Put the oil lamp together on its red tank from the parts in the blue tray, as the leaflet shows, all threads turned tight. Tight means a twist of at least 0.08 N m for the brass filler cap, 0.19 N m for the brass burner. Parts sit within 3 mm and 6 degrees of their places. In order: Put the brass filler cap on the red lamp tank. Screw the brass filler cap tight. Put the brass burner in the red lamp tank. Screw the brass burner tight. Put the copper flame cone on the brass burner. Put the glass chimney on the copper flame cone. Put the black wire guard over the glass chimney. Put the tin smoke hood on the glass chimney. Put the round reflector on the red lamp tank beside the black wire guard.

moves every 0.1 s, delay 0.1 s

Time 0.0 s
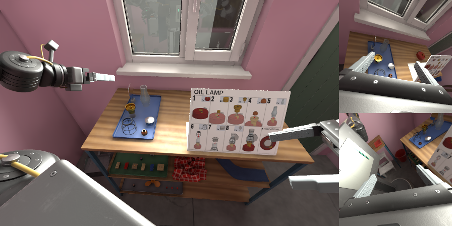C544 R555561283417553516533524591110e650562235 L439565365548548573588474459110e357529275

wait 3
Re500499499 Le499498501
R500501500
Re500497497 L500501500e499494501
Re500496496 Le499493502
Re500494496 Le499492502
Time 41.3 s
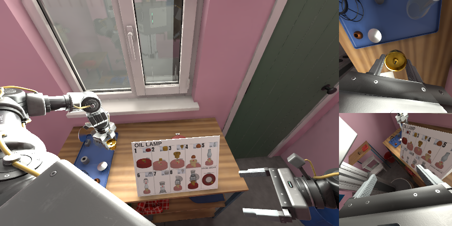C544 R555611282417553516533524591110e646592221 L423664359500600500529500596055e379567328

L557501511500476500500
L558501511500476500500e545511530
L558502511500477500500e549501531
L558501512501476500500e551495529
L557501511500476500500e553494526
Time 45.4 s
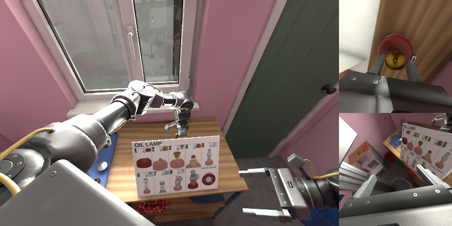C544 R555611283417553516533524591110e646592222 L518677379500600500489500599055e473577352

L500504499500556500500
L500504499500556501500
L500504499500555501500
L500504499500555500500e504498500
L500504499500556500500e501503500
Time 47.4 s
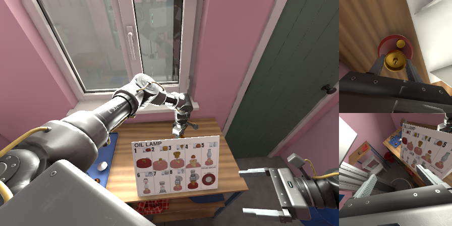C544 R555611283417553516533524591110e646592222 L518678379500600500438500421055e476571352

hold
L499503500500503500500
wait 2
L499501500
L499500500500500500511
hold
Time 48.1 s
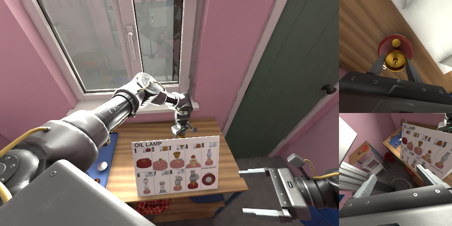C544 R555611282417553516533524591110e646592222 L518678379500600500423500436055e477570352

hold
hold
L500499499500497500500
L500500499500479500500
L500500500500459500500
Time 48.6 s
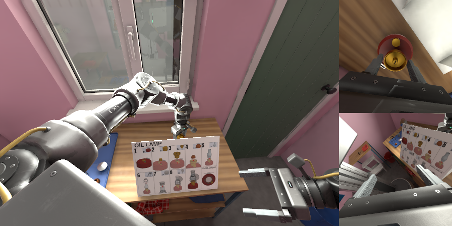C544 R555611282417553516533524591110e646592221 L518678379500600500424500435066e477570352

L500500500500448500500
L500499501500445500500
L500500500500446500500
L500500500500446500500
L500500499500446500500
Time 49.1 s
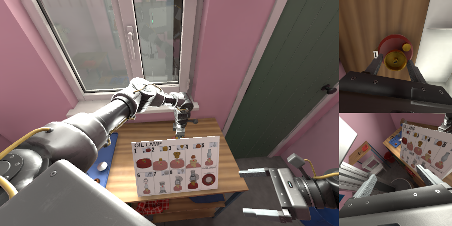C544 R555611282417553516533524591110e646592221 L518678379500600500500500400066e474575352

L500500500500446500500
L500500500500446500500
L500501500500446500500
L500500500501446500500
L500500500500447501500
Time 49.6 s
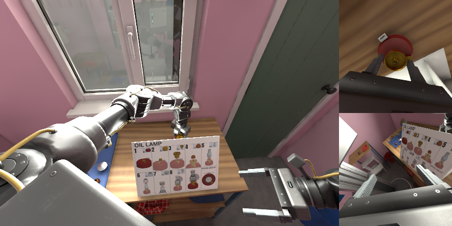C544 R555611282417553516533524591110e646592221 L518678379500600500583500444066e472581351

L500500500500446500500
L500500499500445500500
L500500500500446500500
L500500500500447500500
L500500500500446500500
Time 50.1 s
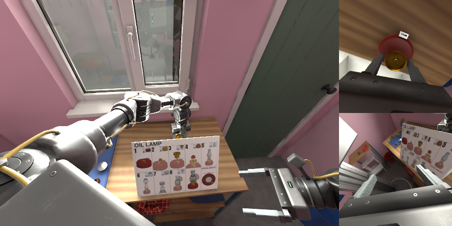C544 R555611282417553516533524591110e646592221 L518678379500600500593500537066e471587349

L499500500500446500500
L500500500500447500500
L500500499500446500500
L501500500500446500500
L500500500500446500500
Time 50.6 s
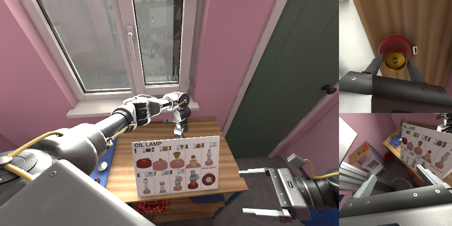C544 R555611282417553516533524591110e646592221 L518678379500600500522500597066e470591347

L500500500500447500500
L500500499500446500500
L500500499500446500500
L500500500500446500500
L500500500500446500500
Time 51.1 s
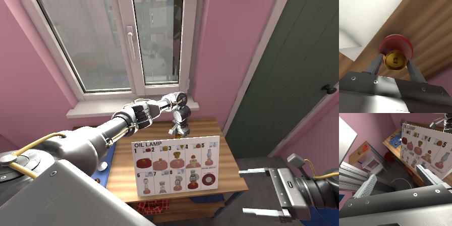C544 R555611282417553516533524591110e646592221 L518678379500600500432500574066e470595346

L500500500500450500500
L500500500500468500500
L500501500500487500500
L500500500
L500500500500500500460
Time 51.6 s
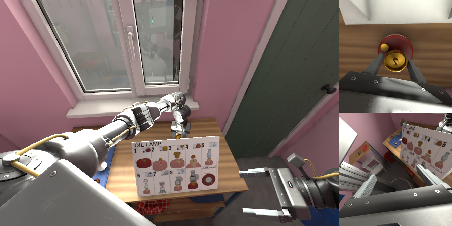C544 R555611282417553516533524591110e646592221 L518678379500600500401500514066e471597344

L500500500500501500460
L500499500500501500460
L500499500500500500460
L500500500500500500490
L500501500500500500490
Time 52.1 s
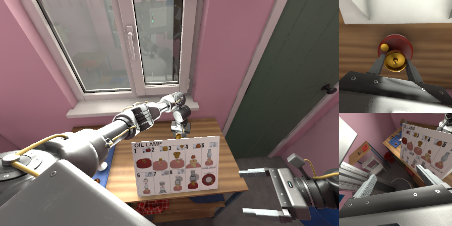C544 R555611282417553516533524591110e646592221 L518678379500600500401500514056e471597344

L500503500500504500490
L500503500500523500500
L500503500500543500500
L500503500500555500500
L500503500500557500500
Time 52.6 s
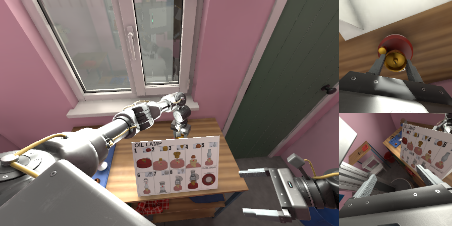C544 R555611283417553516533524591110e646592222 L518678379500600500415500552055e471596345

L500503500500557500500e500491505
L500503500500557500500
L500503499500558500500
L500503499500557501500
L500503499500558501500
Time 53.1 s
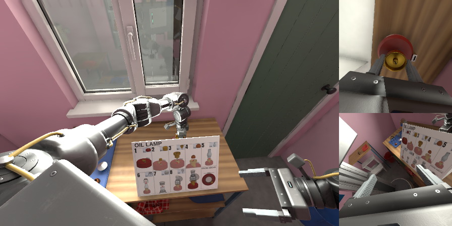C544 R555611283417553516533524591110e646592222 L518678379500600500500500600055e471592347

L500503499500558500500
L500503499500558500500
L500503499500558500500
L500503499500558500500
L500503499500557500500
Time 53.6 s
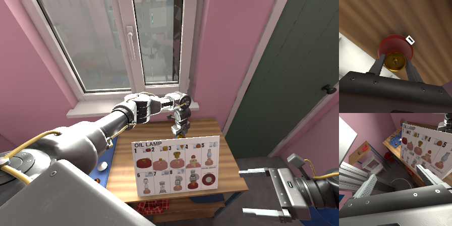C544 R555611282417553516533524591110e646592222 L518678379500600500585500553055e471588349

L500503499500557500500
L500503499499558501500
L500503499499558501500
L499503499500557500500
L499503499500558500500
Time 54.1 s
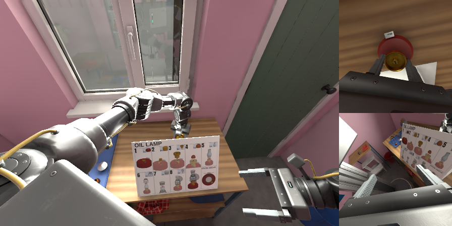C544 R555611283417553516533524591110e646592222 L518678379500600500589500455055e472583350

L499503499500557501500
L499503499500557501500
L499503499500557501500
L499503499500558501500
L499503499500555501500
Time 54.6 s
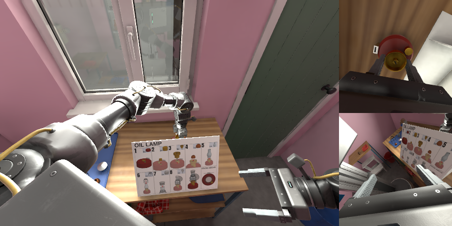C544 R555611283417553516533524591110e646592222 L518678379500600500510500400055e474578351

L499503499500535500500
L499503499500514500500
hold
L499503499500501500500
hold
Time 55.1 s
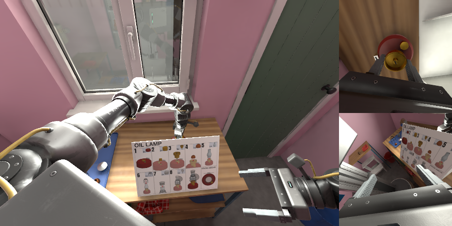C544 R555611282417553516533524591110e646592222 L518678379500600500469500405055e475574352

hold
L499503499500522500500e505494501
L499503499500545500500
L499503499500556500500
L499503500500553501500
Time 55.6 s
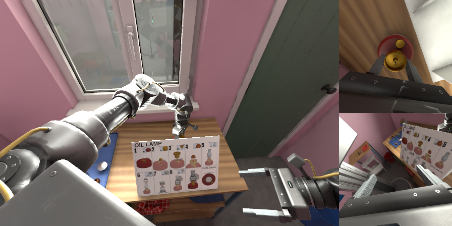C544 R555611283417553516533524591110e646592222 L518678379500600500434500425055e476571352

L499503500500535501500
L499503500500515500500
hold
hold
hold
L499501500
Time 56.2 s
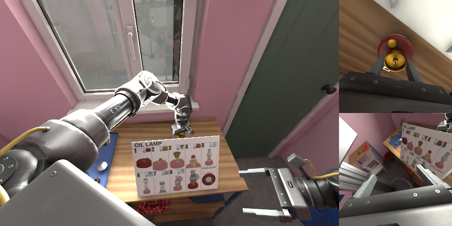C544 R555611283417553516533524591110e646592222 L518678379500600500409500458055e479568352

L499499500500500501511
hold
L499499500500500500500
hold
L500500499500497500500
L500500499500480500500
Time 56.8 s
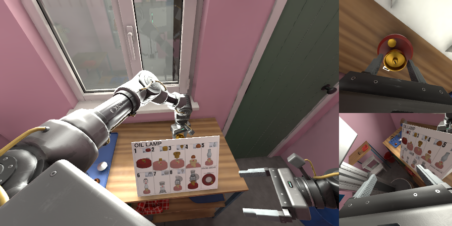C544 R555611282417553516533524591110e646592222 L518678379500600500409500458066e478568352

L500500500500461500500
L500500501500451500500
L500500500500450500500
L499500499500449500500
L500500500500450500500
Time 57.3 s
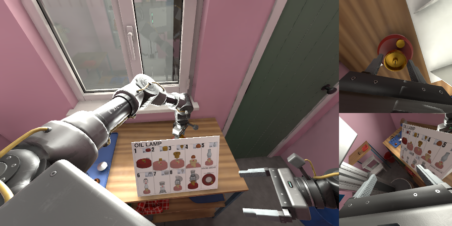C544 R555611282417553516533524591110e646592221 L518678379500600500452500412066e476572352

L500500500500450500500
L500500500501450500500
L500500500501449500500
L500500500500453500500
L500500500500470500500
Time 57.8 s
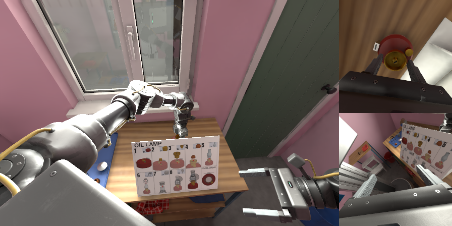C544 R555611282417553516533524591110e646592221 L518678379500600500540500408066e473578351

L500500500500488500500
hold
L500500500500500500460
L500500499500501500460
L500500499500501500460
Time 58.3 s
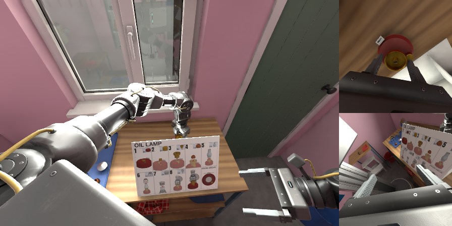C544 R555611282417553516533524591110e646592221 L518678379500600500563500423062e473579351

L500500500500500500490
L500501500500500500490
L500504500500500500490
L500508500500503500500
L500509500500519500500
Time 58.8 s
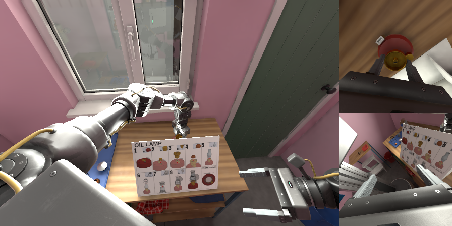C544 R555611283417553516533524591110e646592222 L518678379500600500563500422056e473579351

L500509500500537500500
L500509500500547500500
L500509500500548500500
L500509500499549500500
L500509500500549501500
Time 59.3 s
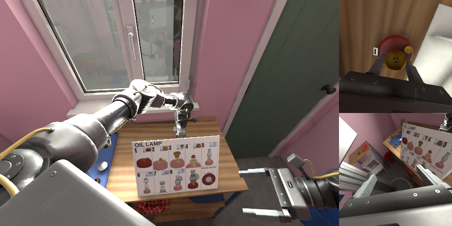C544 R555611283417553517533524591110e646592222 L518678380500600500500500400056e475576352

L500509500500550501500
L500509499500548500500
L500509499499540500500
L500509499499532500500
L500509499499524500500
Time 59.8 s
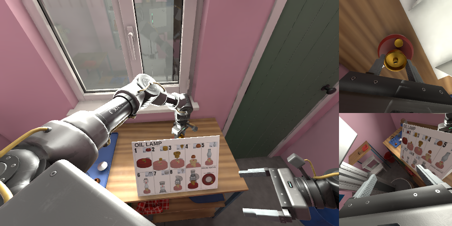C544 R555611283417553516533524591110e646592222 L518678380500600500430500429056e477571352

L500509499500518500500
L500509499500511500500
hold
hold
hold
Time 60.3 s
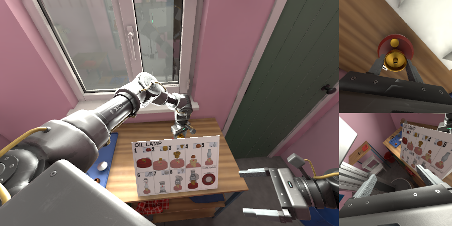C544 R555611283417553516533524591110e646592222 L518679380500600501417500445056e478569352

L500504500
L500500500499501500510
L500499500
hold
L499499500500501500500
hold
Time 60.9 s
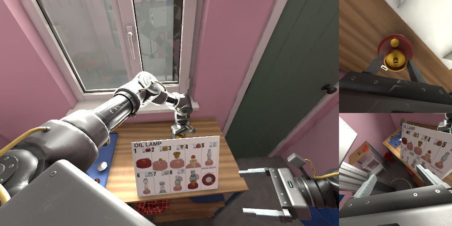C544 R555611282417553516533524591110e646592221 L518678379500600500416500446066e478569351

L500496500500498500500
L500492500500495500500
L499486500500490500500
L496482501501486500500
L487483503502483499500
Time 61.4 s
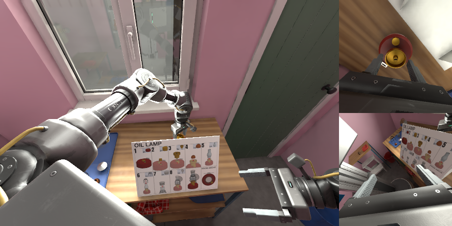C544 R555611282417553516533524591110e646592221 L518674379500600500422500438066e476567352

L477489505503481498500
L462497508504480497500
L453503509505480496482
L447506508506480495500e435505505
L444507506506480495500e434509501
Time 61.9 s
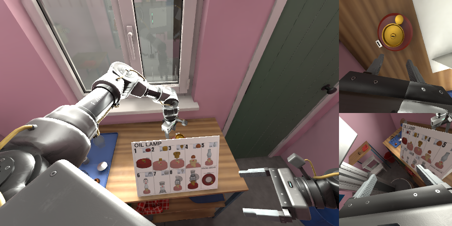C544 R555611282417553516533524591110e646592221 L501671382503600508448509415055e458563357

L444506504505480494500
L445506502505480494500
L446507497505481494500
L446507494506481493500
L446507491505481492500
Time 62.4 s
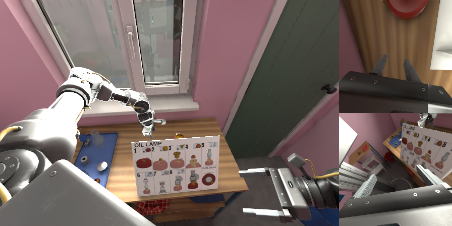C544 R555611282417553516533524591110e646592221 L473674383509598520482521404048e425566355

L446507488505481492500
L448507484504481491500
L449507480504481491500
L451507476504481490500
L454507472504482490500
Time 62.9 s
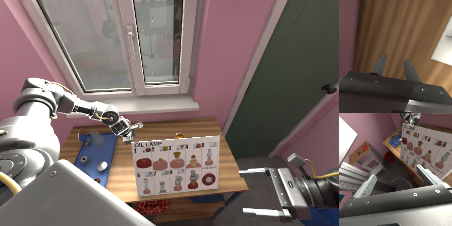C544 R555611282417553516533524591110e646592221 L446678376515594532519529406048e395568341

L456507468504482489500
L458507466504482489500
L460507463503482488500
L464506460503483488500
L466506458503483488500
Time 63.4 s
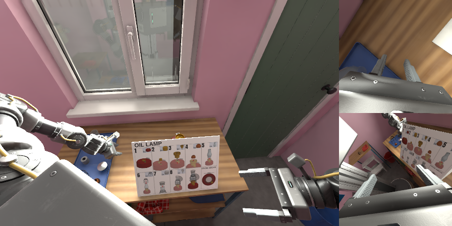C544 R555611282417553516533524591110e646592221 L424682358520588543554527420048e375568322

L469506457503483487500
L471506455503483486500e492510485
L473505454503484486500e495518486
L476505453503484486500e498524488
L479505454503485486500e500530488
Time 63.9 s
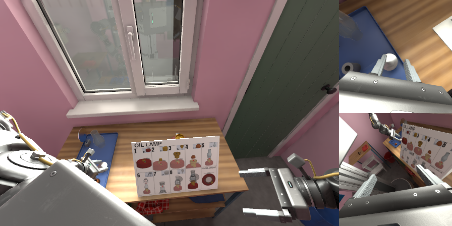C544 R555611282417553516533524591110e646592221 L408685335525581554579515441048e368571313

L484504461502488488500e501530487
L489504467502490490500e500526486
L494503478501493493500e500519488
L496502486501496496500e499512490
L498501494501498498500
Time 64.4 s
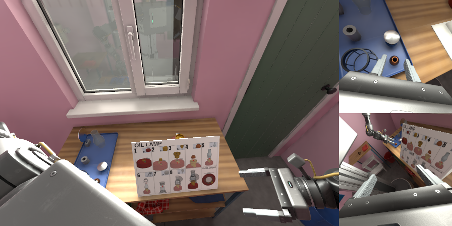C544 R555611282417553516533524591110e646592222 L401686318528575560590501457048e368583306

hold
hold
hold
hold
L501503502
L503508504
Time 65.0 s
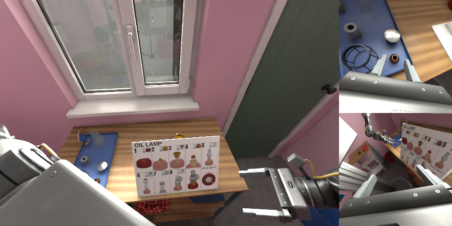C544 R555611282417553516533524591110e646592221 L401687317528574561591500458048e368585305

L504514508
L505518510
L504516509499500500500
L503511506
L501505503
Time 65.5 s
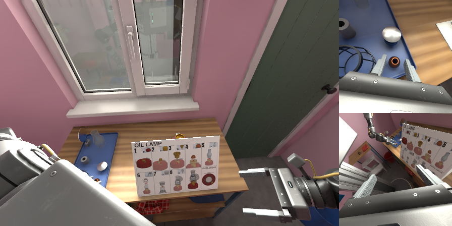C544 R555611282417553516533524591110e646592221 L403693321528574561591500458048e370589305

hold
hold
L500500500500500500460
L500500500500500500460
L500500500500500500460
L500500500500500500466
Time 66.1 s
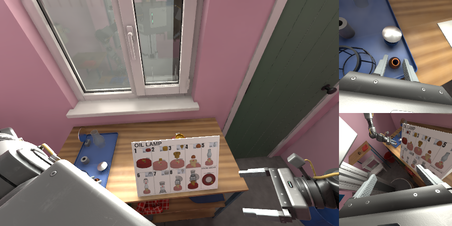C544 R555611282417553516533524591110e646592221 L403694322528574561591500458034e370590306

hold
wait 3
L500496500
L501492500
L501484501
L502478503500501500500
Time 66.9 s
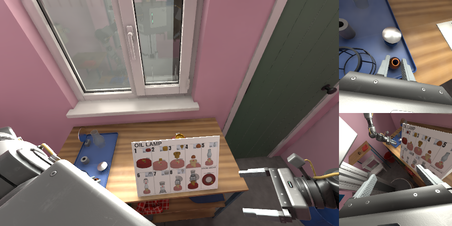C544 R555611282417553516533524591110e646592221 L403693322528574561591500458031e370588306

L506475510500503500500
L512475519500505500500
L520476529500507500500
L526476536500509500500
L531476539500511499500
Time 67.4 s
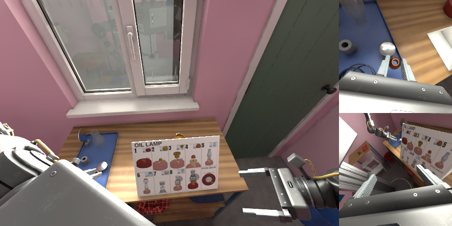C544 R555611282417553516533524591110e646592222 L408681329531575559588501453031e367575309

L533476540500511499500
L535478539500511500500
L536479537500511500500
L539481536499511500500
L541482536499510500500
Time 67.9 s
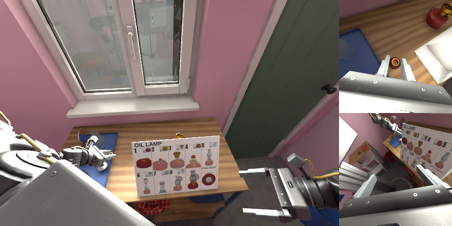C544 R555611282417553516533524591110e646592222 L425670349542574552577500437031e366563311

L543484534500510500500
L544487531500510500500
L548490528500511500500
L550491527500511500500
L551494524500510500500e524519526
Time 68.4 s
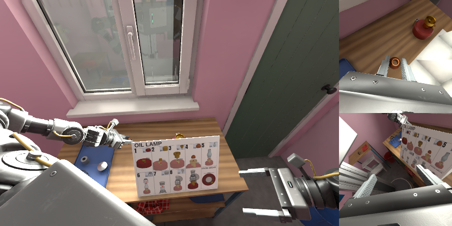C544 R555611282417553516533524591110e646592222 L448662366551574543564500423031e370567317

L552496521500510500500e529518529
L554499518500511500500
L554502515500511501500
L555504512500510501500
L555506510500510500500
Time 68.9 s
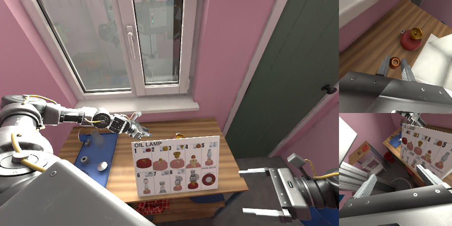C544 R555611282417553516533524591110e646592221 L475661377558574533548500412031e385577331

L556509506500510500500
L556511504500510500500
L554512501500510500500
L551512500500510500500
L543512498500508500500
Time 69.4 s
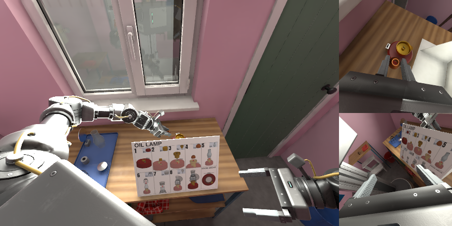C544 R555611282417553516533524591110e646592221 L504666380563574521532500405031e408587343

L534510498500506500500
L522507497500504500500
L513504498500503500500
L506502499
hold
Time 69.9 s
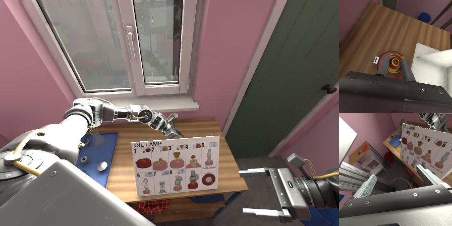C544 R555611282417553516533524591110e646592221 L520671379565574514521500402031e423592347

hold
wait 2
L499501500
L499502500
L499504500
L500504500
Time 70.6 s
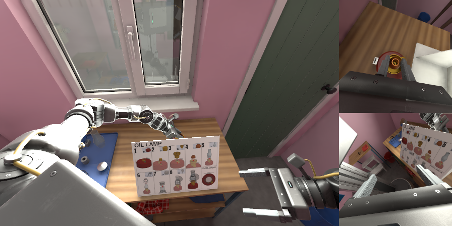C544 R555611282417553516533524591110e646592221 L520671379565574514521500402031e423592347

L500505500
L500504500501500500512
hold
hold
hold
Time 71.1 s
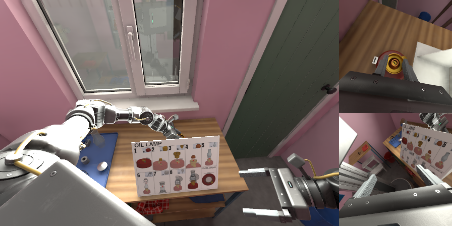C544 R555611282417553516533524591110e646592222 L520673379565574514521500402043e424593346

hold
hold
L496496499
L492491498
L485483498
L478478497500498500500e475482499
